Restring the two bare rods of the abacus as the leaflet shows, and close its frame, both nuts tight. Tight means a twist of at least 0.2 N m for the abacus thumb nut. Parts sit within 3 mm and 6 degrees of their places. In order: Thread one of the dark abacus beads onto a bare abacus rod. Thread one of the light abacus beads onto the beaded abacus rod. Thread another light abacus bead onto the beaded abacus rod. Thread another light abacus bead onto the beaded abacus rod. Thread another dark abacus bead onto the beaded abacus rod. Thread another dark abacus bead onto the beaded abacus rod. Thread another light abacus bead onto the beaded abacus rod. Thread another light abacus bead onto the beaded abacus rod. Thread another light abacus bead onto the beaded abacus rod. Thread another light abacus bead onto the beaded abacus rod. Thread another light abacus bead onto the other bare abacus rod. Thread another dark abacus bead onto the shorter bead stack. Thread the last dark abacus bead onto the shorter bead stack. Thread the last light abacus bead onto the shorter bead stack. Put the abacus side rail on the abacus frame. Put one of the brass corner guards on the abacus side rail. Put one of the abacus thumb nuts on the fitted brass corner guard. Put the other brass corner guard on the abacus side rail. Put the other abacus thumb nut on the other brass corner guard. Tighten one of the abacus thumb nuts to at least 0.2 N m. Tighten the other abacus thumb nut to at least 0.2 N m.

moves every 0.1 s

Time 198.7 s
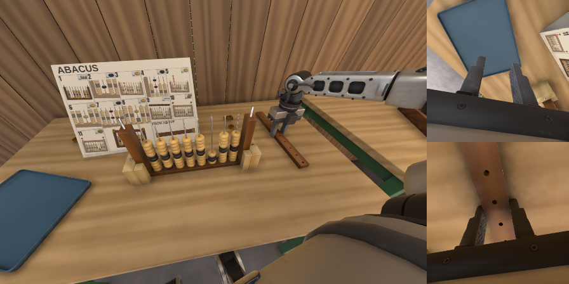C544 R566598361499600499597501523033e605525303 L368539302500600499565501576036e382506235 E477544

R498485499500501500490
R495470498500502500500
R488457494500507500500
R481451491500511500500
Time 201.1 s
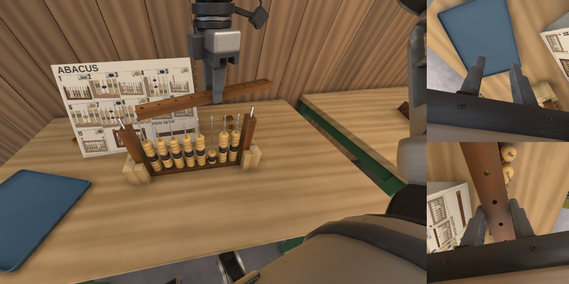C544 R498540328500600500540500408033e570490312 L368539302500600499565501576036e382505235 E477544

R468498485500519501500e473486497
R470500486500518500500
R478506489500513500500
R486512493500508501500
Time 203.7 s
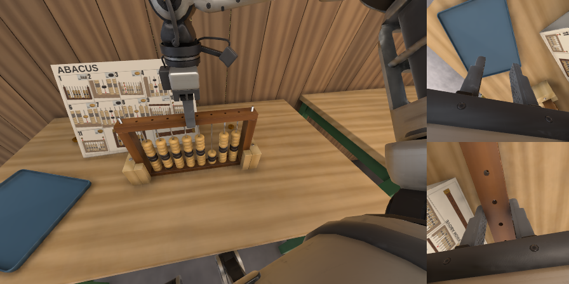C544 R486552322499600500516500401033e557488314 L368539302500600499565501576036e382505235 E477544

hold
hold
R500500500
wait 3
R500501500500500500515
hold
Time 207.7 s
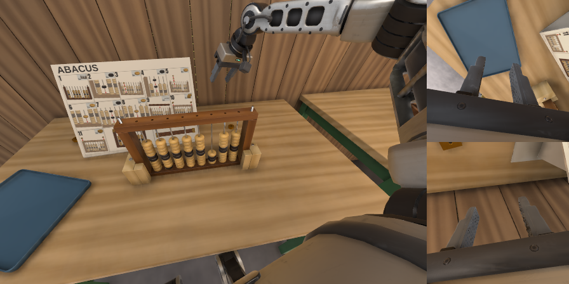C544 R506555390462585536414482452058e576503317 L368538302500600499565501576036e382505235 E477544

R518542498493504488500e495513507
R520545497493505487500e494515508
R521545497493505487500e493517508
R518544497493504488500e491517508
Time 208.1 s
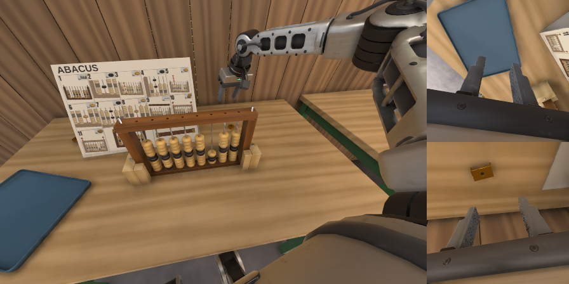C544 R515574389481594528409494460058e573509320 L368539302500600499565501576036e382505235 E477544

R515541497494503490500
R510532498497502494500
R505523499499501497500
R501512500
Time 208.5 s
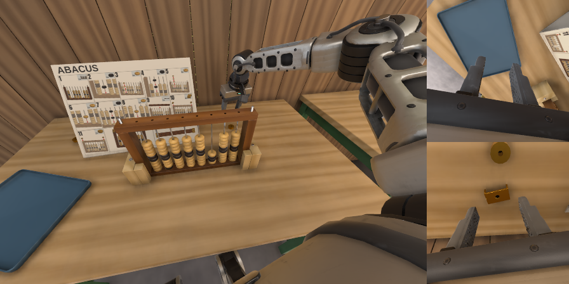C544 R518587389490596524407500462058e570515323 L368539302500600499565501576036e382505235 E477544

hold
R500500500
hold
R500501500499500500494
R499509502
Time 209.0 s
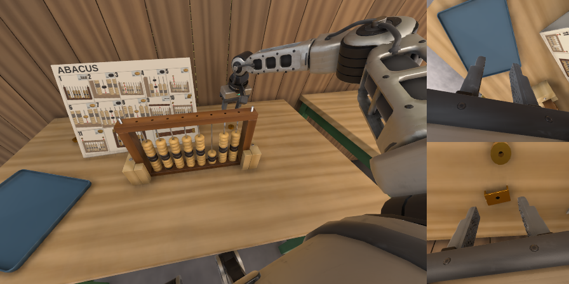C544 R518587389490597524407499462052e570515323 L368539302500600499565501576036e382505235 E477544

R498517505
R498519506500500499500
R498516504
R498514503
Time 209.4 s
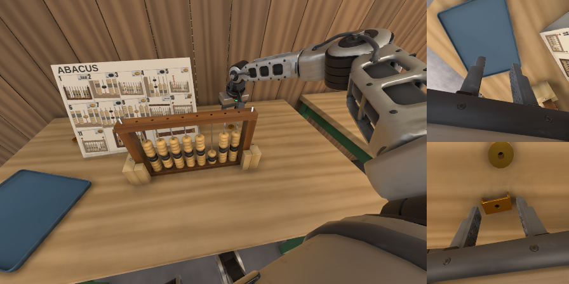C544 R518595391491597523407500462052e567519325 L368539302500600499565501576036e382505235 E477544

R499512503
R500508502
hold
hold
R500500500500500500460
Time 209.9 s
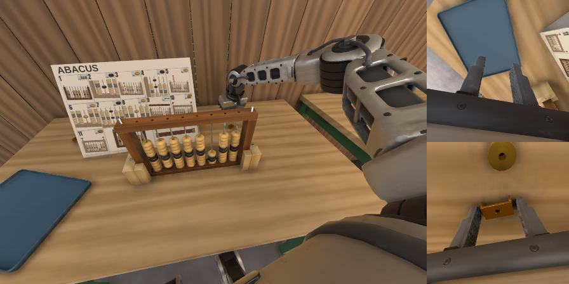C544 R517598391491597524407500462052e565521325 L368539302500600499565501576036e382505235 E477544

R500500500500500500460
R500500500500500500460
R500500500500500500490
R500498500500500500490
R500485498500499500490
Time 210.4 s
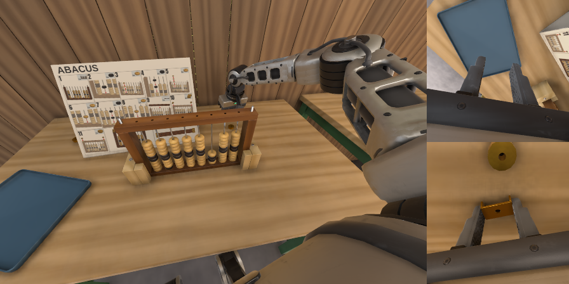C544 R517598391491597524407500462040e565521325 L368539302500600499565501576036e382505235 E477544

R500471494500496500500
R501464484500490500500
R503464475500485500500
R503465470499482500500
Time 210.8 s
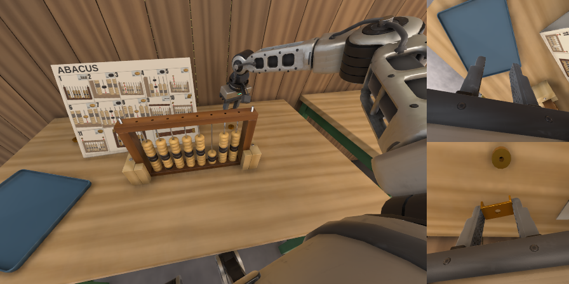C544 R518584385488597523413501450040e573514322 L368539302500600499565501576036e382505235 E477544

R503467469499481500500e525484486
R502468469499480500500
R503469468499480500500
R503469469500481500500
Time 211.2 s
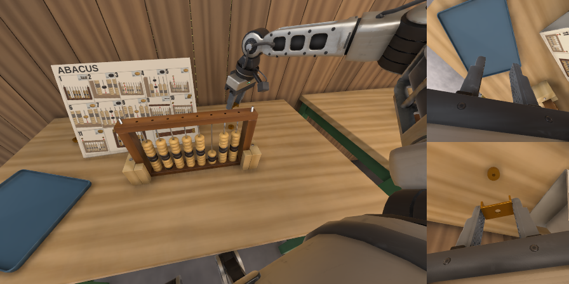C544 R519570372482597518431500427040e584509316 L368539302500600499565501576036e382505235 E477544

R503468469500481500500
R502468468499481500500
R503468468499481500500
R503468469499481500500
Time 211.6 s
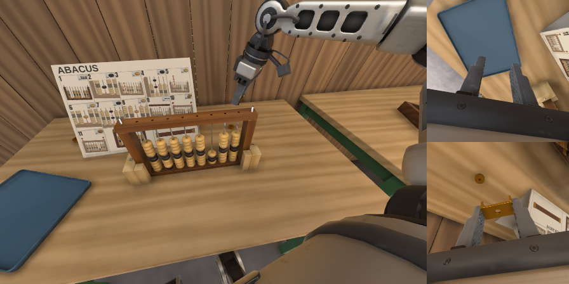C544 R520556358477597512454500411040e592507310 L368539302500600499565501576036e382505235 E477544

R503468469499480500500
R503469469499480500500e509493489
R503472468500481500500
R503481468500481499500
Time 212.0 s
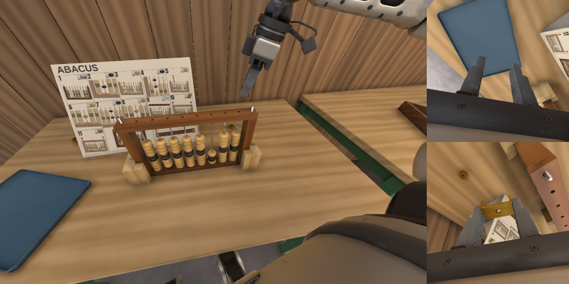C544 R522543345475597505481501402040e596504305 L368538302500600499565501576036e382505235 E477544

R503491469499481499500
R504498470499481500500
R504502471499482500500
R502509478500487500500
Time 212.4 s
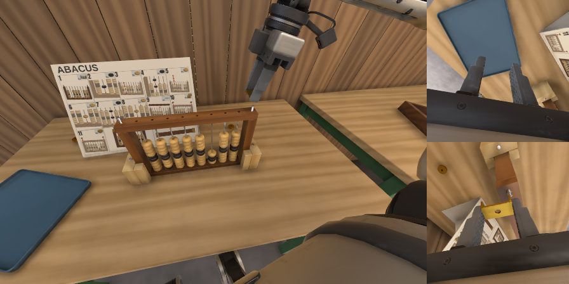C544 R523541332475597498509500400040e600506303 L368538302500600499565501576036e382505235 E477544

R501515487500492500500
R501511495
R500504498
hold
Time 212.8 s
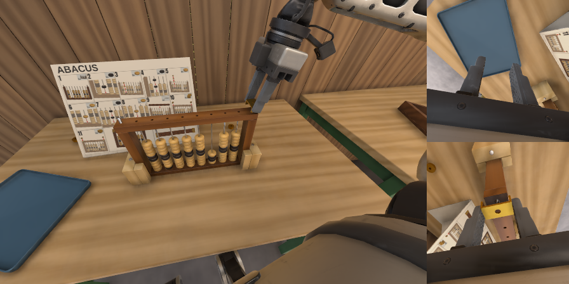C544 R524545328475597496516500401040e602509302 L368538302500600499565501576036e382505235 E477544

hold
hold
R500502501499500501500
R500504501
R500505500
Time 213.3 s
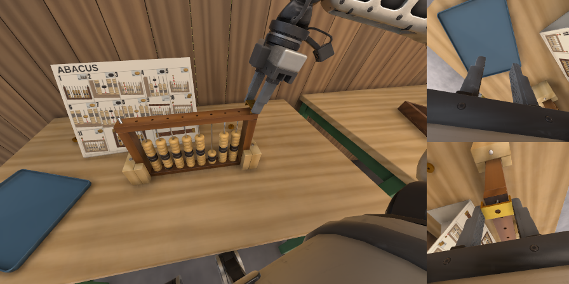C544 R524546328474597495516500401040e602509302 L368538302500600499565501576036e382505235 E477544

R500505500
R500505500
R500505500
R500505500
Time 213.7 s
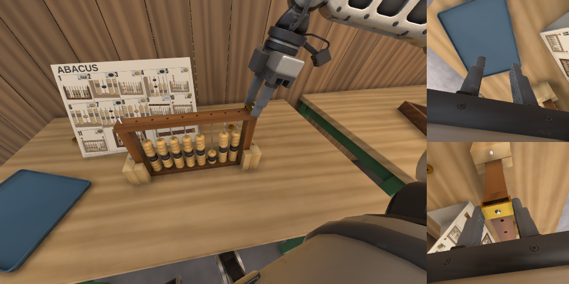C544 R523548328474597495516500401040e602510302 L368538302500600499565501576036e382505235 E477544

R500505500
R500505500
R500505500
hold
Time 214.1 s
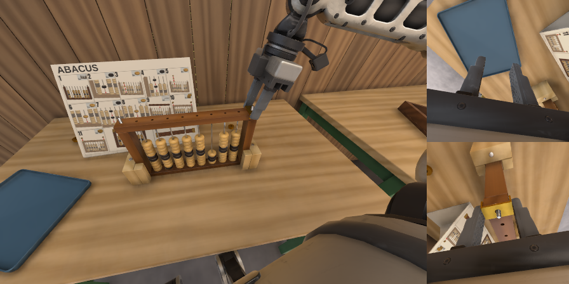C544 R523550328474597496516500401040e602511302 L368538302500600499565501576036e382505235 E477544

R500503500
hold
hold
R500500500500500500500
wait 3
R500502500500500500514
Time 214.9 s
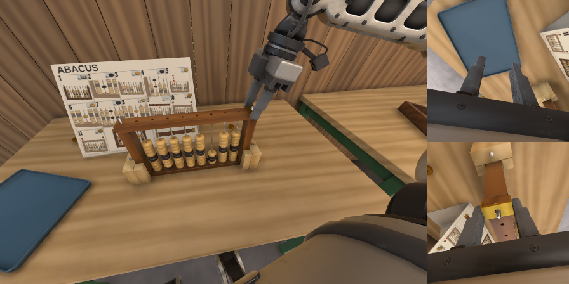C544 R523550328474597496516500401040e602511302 L368538302500600499565501576036e382505235 E477544

R500501499499499499500 L500500500500500499500
R500489499 L501500497500496497500
R499475502500499500489 L502500494499492495500
R499474509501494499500 L503499491498489492500
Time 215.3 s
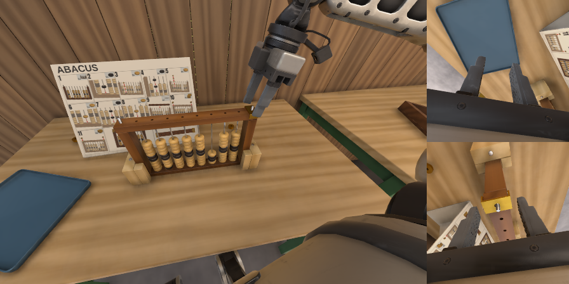C544 R523545328475597495517499402052e601509303 L368538301504600499561498580036e382505234 E477544

R498482517502489498500 L504499490498487490500
R498491523503485497500 L504499489498485490500
R498498526503483496500 L504498488498485490500
R498505527503483496500 L505498489498485490500
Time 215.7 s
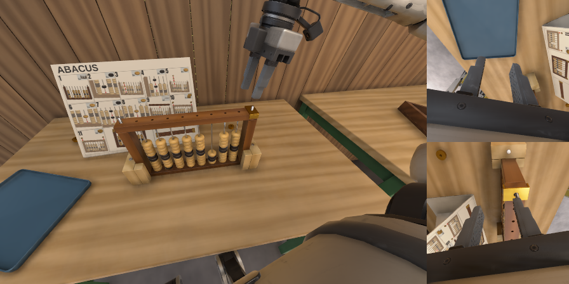C544 R523540337480598494537502407043e595505307 L370538296519598499542493591036e380507232 E477544

R497511527503483496500e483496511 L505499490498486489500
R498522526503483496500e485500511 L504499490497486489500
R498531526504483497500e486506512 L504498490497485490500
R498537527503483497500e486509512 L504498490498485490500
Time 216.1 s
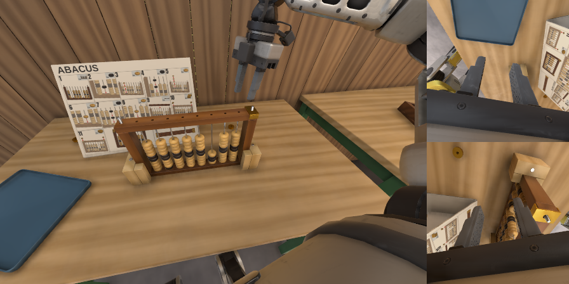C544 R522549349487599494560503420043e588506312 L372537292534594501520492598036e379509228 E477544

R498537527503483496500 L504498490498486490500
R497537527504483496500 L504498490498486489500
R497537527504483497500 L504498490498485489500
R498537527503483497500 L504498490498485490500
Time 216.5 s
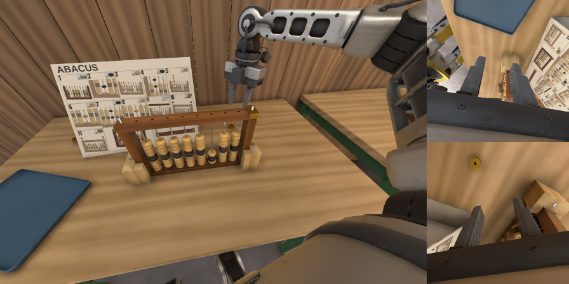C544 R521565361494600496578502438043e580510318 L373536287548588507497493600036e376512222 E477544

R498536527503483497500 L504498491498485490500
R498537526504484497500 L503498491498486490500
R498537523503486497500 L503498491497486490500
R499532516502490498500 L503498491498485489500
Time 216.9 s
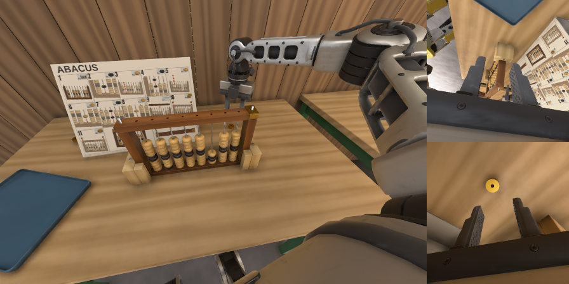C544 R520581372499600499591500458043e572517323 L375535283557580516474499597036e375515214 E477544

R499524508502495499500 L503497491498485489500
R500513503 L503497490498485490500
L503497491498486490500
R500500500500500500500 L502498491498486490500
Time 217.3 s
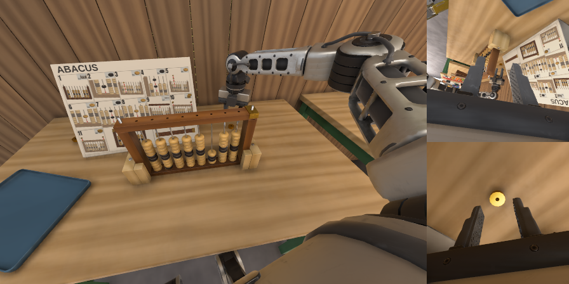C544 R520588374500600500593500462043e570520324 L376534279564571527454508588036e374519205 E477544

L502498491498486489500
L503497491498485489500
L502497492498485490500
L502497492498486490500
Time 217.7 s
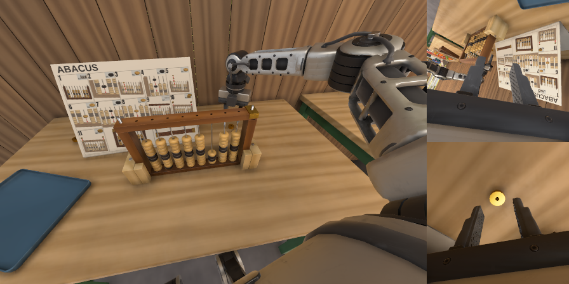C544 R520588374501600500593499463043e570520324 L377533276567563538439517578036e375524195 E477544

L501498492498487491500
L501499493498489492500
L501499495499492494500
hold
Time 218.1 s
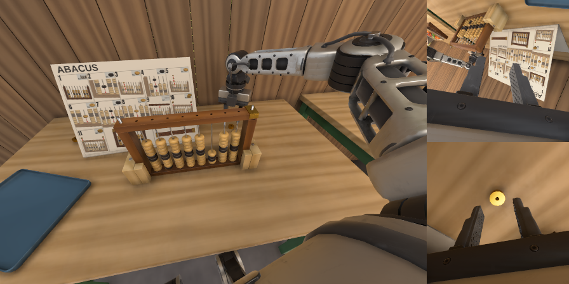C544 R520588374501600500593500462043e570520324 L378532273567555550429529564036e376527188 E477544

L500500500500499499500
hold
hold
R500509500500500500494
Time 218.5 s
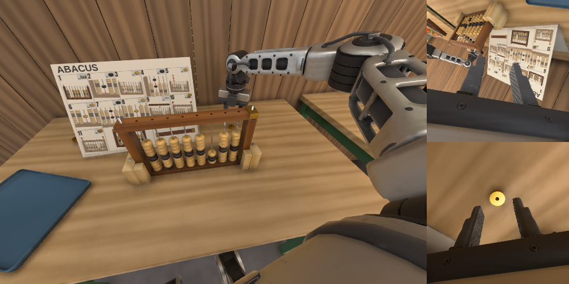C544 R520588374500600500593500462043e570520324 L378532273567555550428529564036e376527188 E477544

R500517501e498505501
R500519501e497504501 L500500500
R499516500
R500514499
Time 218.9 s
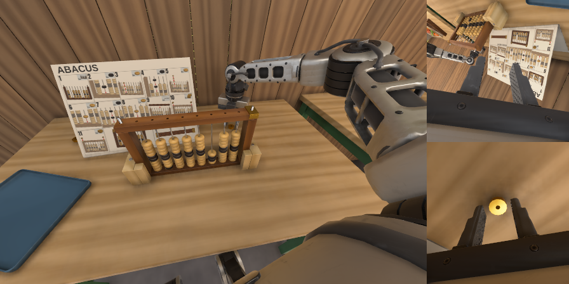C544 R519596374501600500593499462037e569523325 L378532273567555550429529564036e377527188 E477544

R500512500
R500507500
hold
R500500500
R500500500500500501463
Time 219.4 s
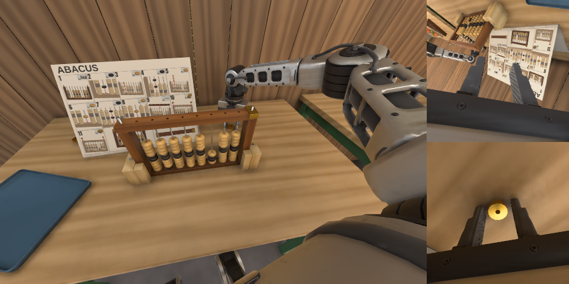C544 R520598374501600500593499462037e569524325 L378532273567555550429529564036e377528187 E477544

hold
hold
hold
R499493500
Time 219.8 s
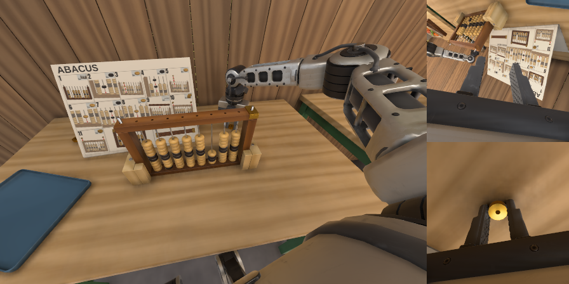C544 R520598374500600500593500462025e569524325 L378532273567555550429529564036e377528187 E477544

R498481499
R491469498500498500500
R483462495500496500500
R475460492500495499500
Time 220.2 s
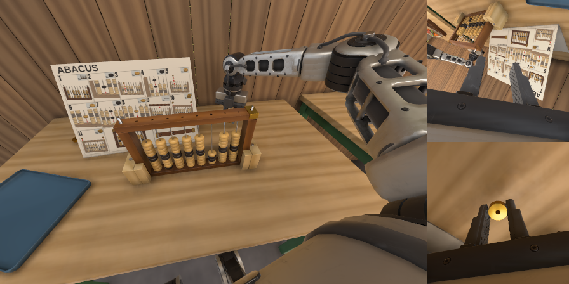C544 R516587373499600500594501465025e568520324 L378532273567555550429529564036e376528187 E477544

R471460491500494499500
R470461490500493500500
R470461490500493500500
R470462491500494500500
